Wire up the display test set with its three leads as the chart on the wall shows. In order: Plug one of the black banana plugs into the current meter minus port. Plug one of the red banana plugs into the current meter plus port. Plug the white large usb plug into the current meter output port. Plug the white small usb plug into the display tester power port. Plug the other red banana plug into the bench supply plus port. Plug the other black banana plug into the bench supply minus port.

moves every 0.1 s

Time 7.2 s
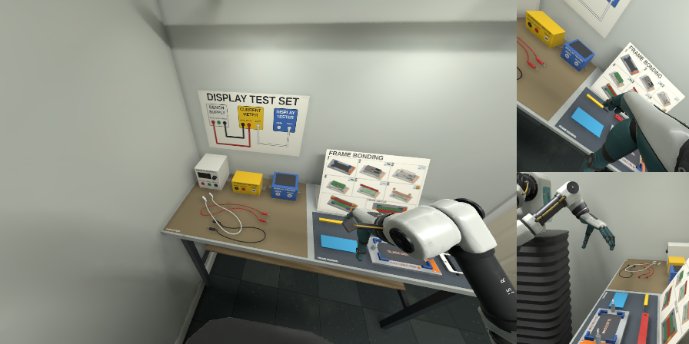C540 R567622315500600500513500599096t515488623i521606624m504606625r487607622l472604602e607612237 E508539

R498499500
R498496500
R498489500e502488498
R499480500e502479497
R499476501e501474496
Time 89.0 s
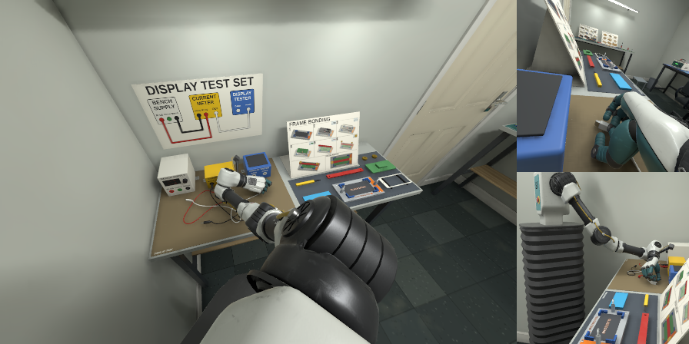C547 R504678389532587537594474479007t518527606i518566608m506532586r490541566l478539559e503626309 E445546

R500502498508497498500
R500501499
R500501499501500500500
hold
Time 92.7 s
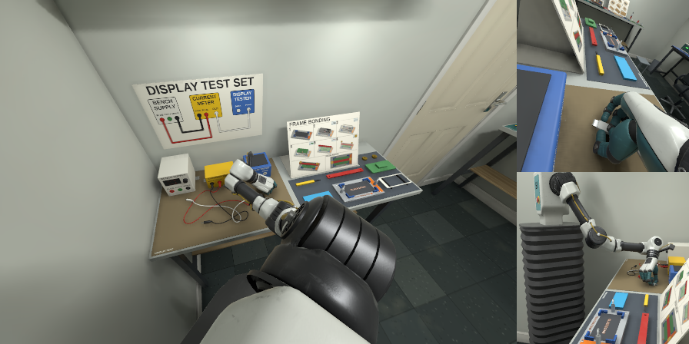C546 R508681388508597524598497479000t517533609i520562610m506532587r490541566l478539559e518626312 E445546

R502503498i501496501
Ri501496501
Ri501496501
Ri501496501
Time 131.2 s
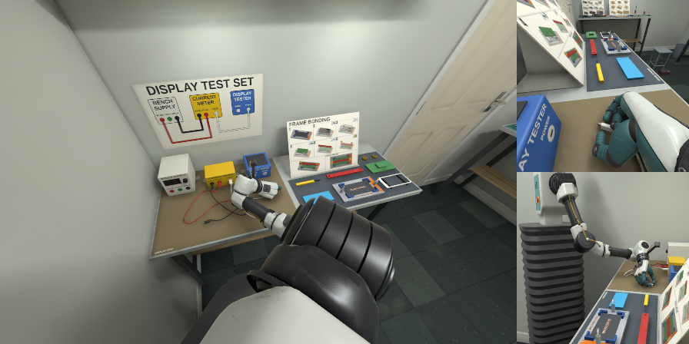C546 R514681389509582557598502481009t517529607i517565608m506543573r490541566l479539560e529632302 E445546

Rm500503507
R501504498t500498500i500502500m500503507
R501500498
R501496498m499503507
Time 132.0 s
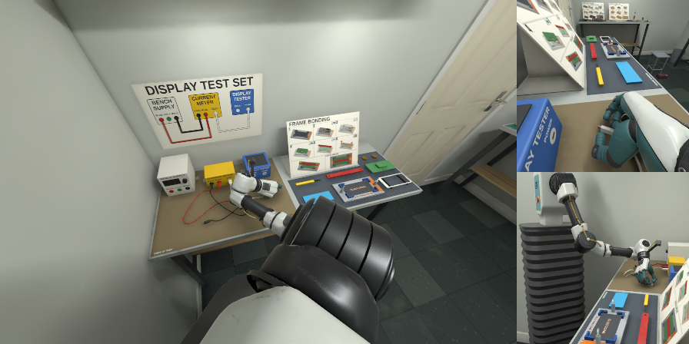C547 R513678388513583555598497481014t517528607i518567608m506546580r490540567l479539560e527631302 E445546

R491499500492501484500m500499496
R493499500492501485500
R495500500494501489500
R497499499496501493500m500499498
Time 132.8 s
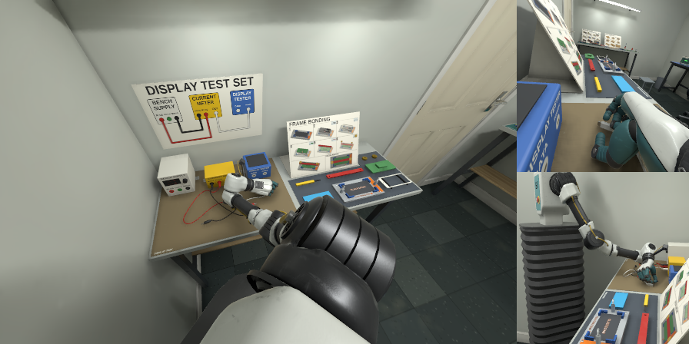C547 R511679388532584545595474481013t517527607i518567608m506544575r490540566l479539560e513630305 E445546

hold
hold
Rm500496499
hold
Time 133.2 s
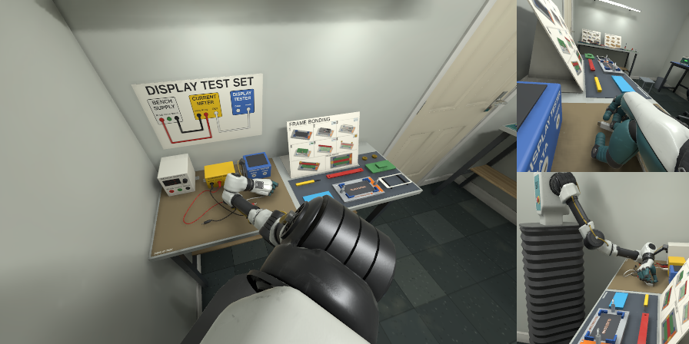C547 R511679388532584544595474481012t517527607i518567608m506542574r490540566l479539560e513630305 E445546

Rm500496499
Rm500497500
Rm500498501
Rm500498502
Rm500498502
Rm500498502
Rm500499502
Rm500499503
Rm500499503
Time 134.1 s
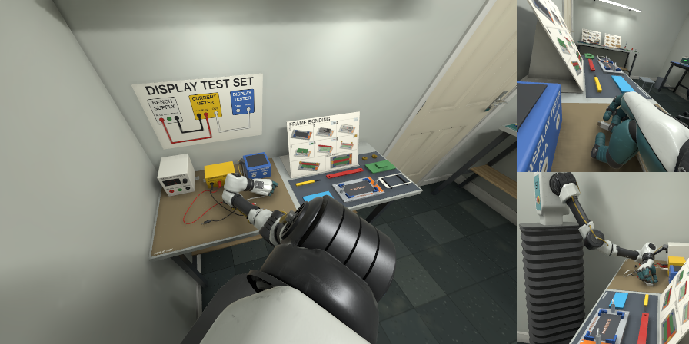C547 R511679388532584544595474481009t517527607i517567608m506535579r490540566l479539560e513630305 E445546

Rm500499503
Rm500499503
Rm500501505
Rm500502505
Rm500501505
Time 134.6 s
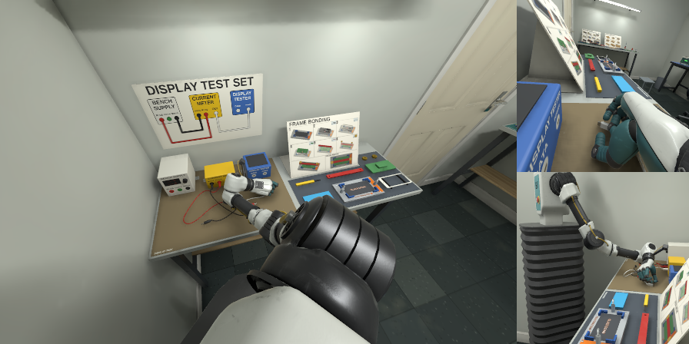C547 R511679388532584544595474481009t517527607i517567608m506536585r490540566l479539560e513630305 E445546

Rm500500504
hold
Rm500500503
Rm500500503
Rm500500503
Rm500500503
Rm500500503
Rm500500503
Rm500500503
Rm500500503
Rm500500503
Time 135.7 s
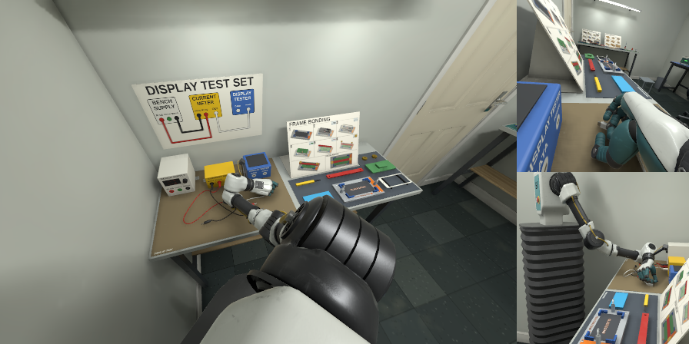C547 R511679388532584544595474481008t517527607i517567608m506535596r490540566l479539560e513630305 E445546

R500499499499501501500
R500500499497502502500
R500501499m500500501
R500501499
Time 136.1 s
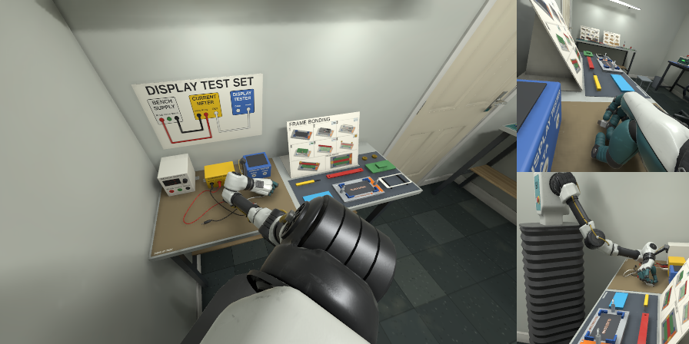C547 R512679388531585542595475480008t517527607i517567608m506535598r490540566l479539560e513629306 E445546

R500501499
hold
hold
R500500499501500502500m500502489
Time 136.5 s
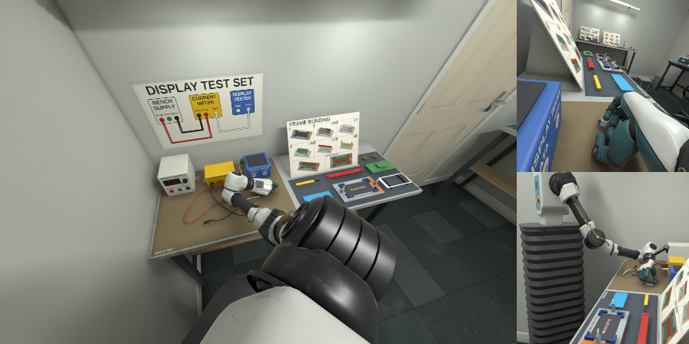C546 R511679388531585542595475480008t517527607i518567608m506535597r490540566l479539560e513629306 E445546

R501500499503500504500t500503499i500497499m500508476r500500499l500501499
R502500499506499508500t500504498i500496498m501507478r500500497l500500498
R503499498508499510500t500505498i500496499m501505488l500500497
R505499497509499510500m500500496r500500497l501500497
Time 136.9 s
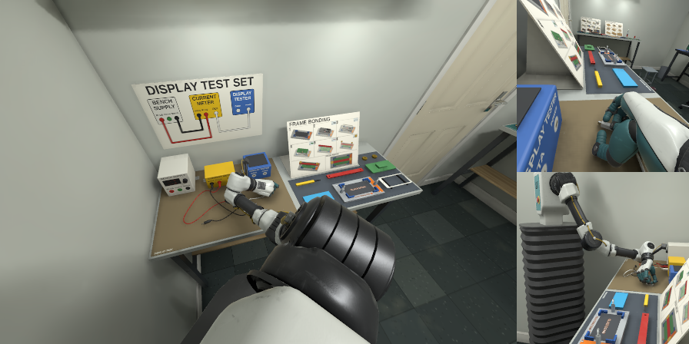C547 R512680388522585548597487479005t517532605i518562606m507542573r490540563l479539557e518631304 E445546

R505499497510499509500t500498501i499502502m500501501r500500502l500500502
R505499497510499508500m500501501r500500502l500500502
R504501497510500507500i499505503m500501501
R503502498508500505500m500501501r500500501l500500501
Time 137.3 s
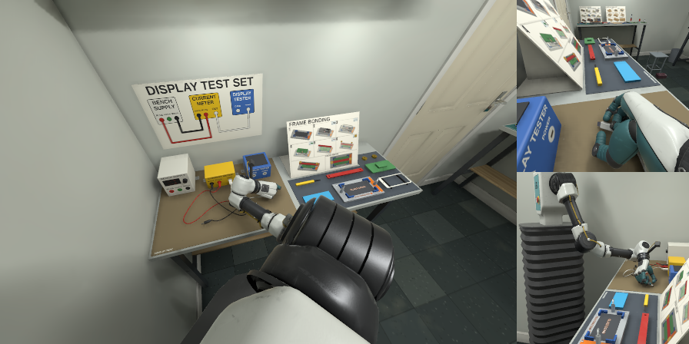C546 R513680388514580559598499479010t517529606i517566608m507543573r490540565l479539559e526632301 E445546

R502502499507500504500
R501500499505500503500i500499500r500500501
R502501499503500501500
Rm499501502r500500501
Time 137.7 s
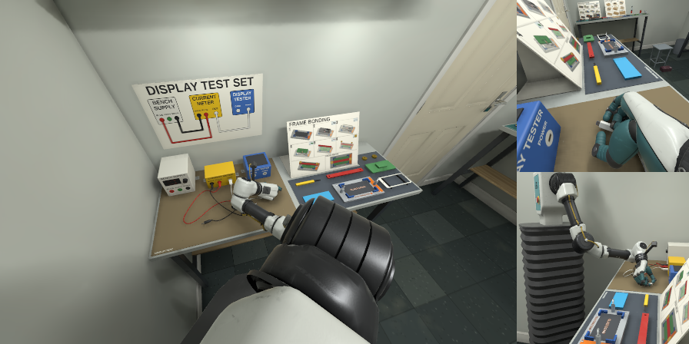C546 R514680388511577563598503479010t517529606i517565608m507543573r490540566l478539560e530632300 E445546

R500501501501500500500i500499499
Rm499501503
hold
hold
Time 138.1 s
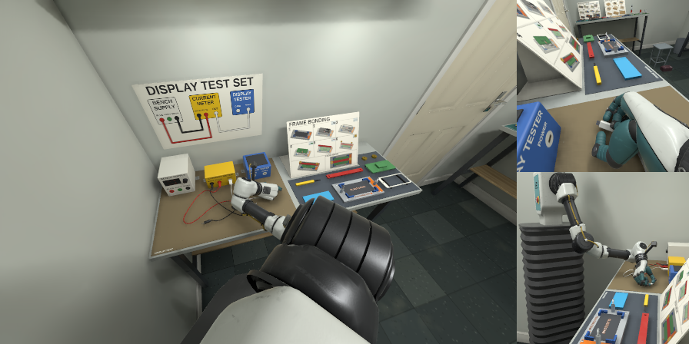C546 R514680388511577563598504479010t517529606i517565608m506544573r490540566l478539560e530632300 E445546

hold
Rm500500503
Rr499500501
hold
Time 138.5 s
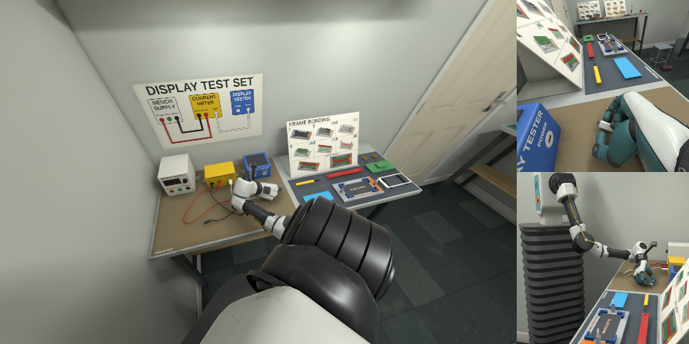C546 R514680388511577563598504479010t517529606i517565608m506543574r490540566l478539560e530632300 E445546

Rm501500503
Rt500496500i500504500
R500501500496501499500r500500501
R500501499491502498500
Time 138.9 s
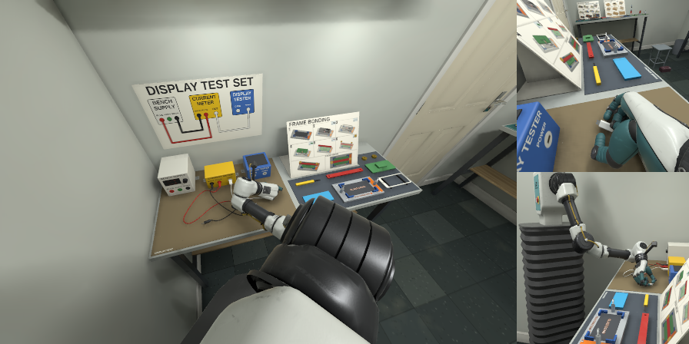C546 R514680388512578561598502478015t517526606i517569608m507544575r489540567l478539560e530632300 E445546

R501501500487502497500
R502501500486503496500r501500500
R503500499489503497500m499500499
R503500499r501500499
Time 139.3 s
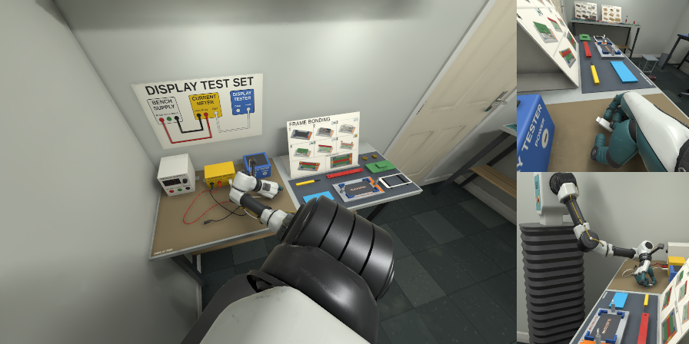C547 R516681386517586548597495475016t517525606i517569608m506543576r490540567l478539560e526631304 E445546

R504500499500501501500m500500498
R504500498503500502500
R504500498506500502500r499500500
R502500498508500502500
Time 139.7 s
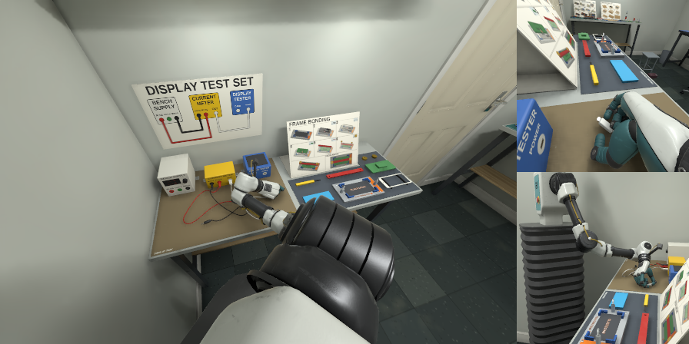C546 R517682387515584551597498474016t518525606i517569608m506543574r490540566l478539560e528631303 E445546

R502501499508500502500
R501501499507500502500
R500502499505500501500
hold
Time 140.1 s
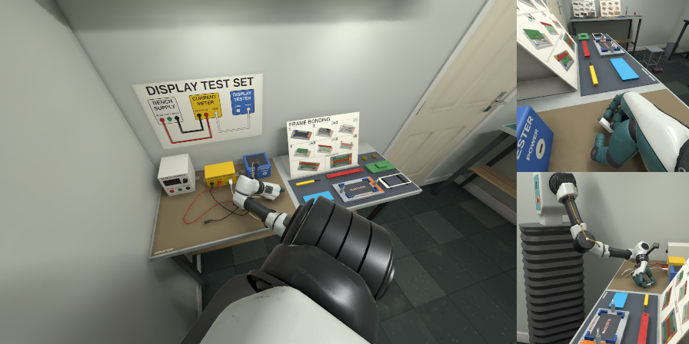C546 R517681387514581557597502474016t518525606i517569608m506543574r490540566l479539560e530631302 E445546

R500503500r500501501
hold
Rl501501500
hold
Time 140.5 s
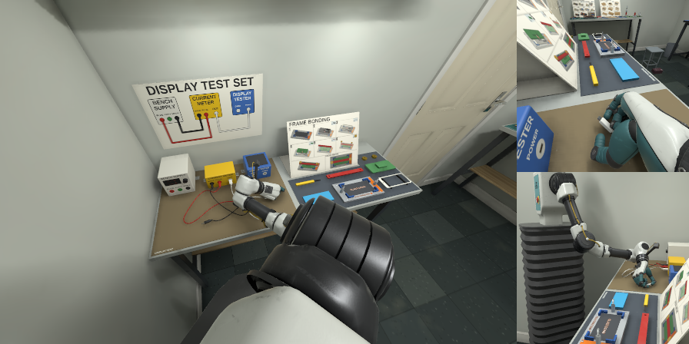C546 R517681387514581557597502474016t518525606i517569608m506543574r490540566l479539560e530631302 E445546

hold
hold
hold
Rt500504500i500495500l499500500
R500502499t500505500
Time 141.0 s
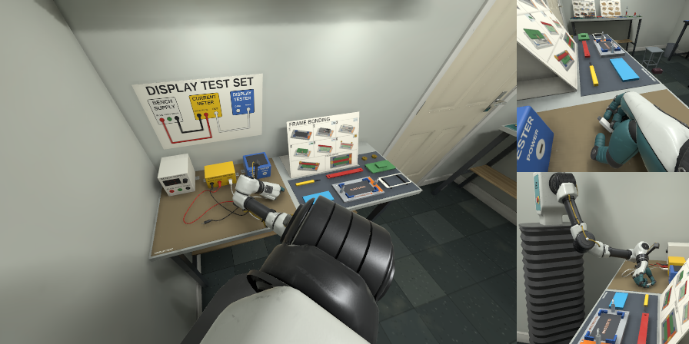C546 R517681387514581557597502474013t517527606i517567608m506543574r490540566l479539559e530631302 E445546

Ri500495500
Ri501495500
Ri501495500
Rt500501500i501495500
